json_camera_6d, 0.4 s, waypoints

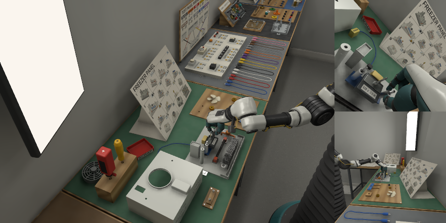R 206 89 1224, 5 65 76, -90 -31 32, 2, tips 15 34 124, 16 59 126, 7 45 63, -10 43 56, -22 42 51. Base. Camera 927, -3 -76 -64
{"arm": {"position": [0.206, 0.089, 1.224], "rotation": [-0.437, 0.697, -0.569, -0.898, -0.306, 0.315], "gripper": 0.002, "thumb": [0.015, 0.034, 0.124], "index": [0.016, 0.059, 0.126], "middle": [0.007, 0.045, 0.063], "ring": [-0.010, 0.043, 0.056], "little": [-0.022, 0.042, 0.051]}, "base": [0.000, 0.000, 0.000]}

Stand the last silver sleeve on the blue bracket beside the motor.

{"arm": {"position": [0.206, 0.090, 1.225], "rotation": [-0.437, 0.697, -0.569, -0.898, -0.306, 0.315], "gripper": 0.004, "thumb": [0.015, 0.032, 0.124], "index": [0.016, 0.061, 0.126], "middle": [0.007, 0.045, 0.063], "ring": [-0.010, 0.043, 0.055], "little": [-0.021, 0.041, 0.051]}, "base": [0.000, 0.000, 0.000]}
